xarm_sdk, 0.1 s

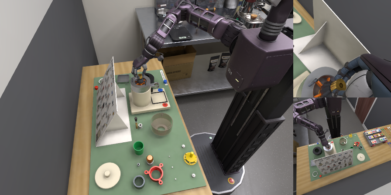R 516 -212 1042, -1 -1 -100, 99 16 -1, 15, tips 13 25 104, 21 51 105, 5 55 105, -8 34 50, -18 33 45. Base. Camera 595 539 1665, -10 -68 -73, -99 17 -2
arm.set_servo_cartesian([516.1, -212.0, 1042.0, -179.6, 0.4, 99.5])
arm.set_gripper_position(163)
arm.move_thumb(12.8, 25.2, 103.6)
arm.move_index(21.4, 51.4, 105.2)
arm.move_middle(5.5, 54.9, 104.9)
arm.move_ring(-8.1, 34.0, 50.2)
arm.move_little(-17.6, 32.7, 45.4)
base.move(0.0, 0.0, 0.0)

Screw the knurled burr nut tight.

arm.set_servo_cartesian([517.0, -212.9, 1042.4, -180.0, 0.2, 72.0])
arm.set_gripper_position(7)
arm.move_thumb(14.9, 44.6, 96.0)
arm.move_index(18.4, 39.2, 100.5)
arm.move_middle(4.8, 42.8, 100.0)
arm.move_ring(-8.2, 34.1, 49.3)
arm.move_little(-17.6, 33.7, 43.9)
base.move(-0.2, 0.1, 0.0)
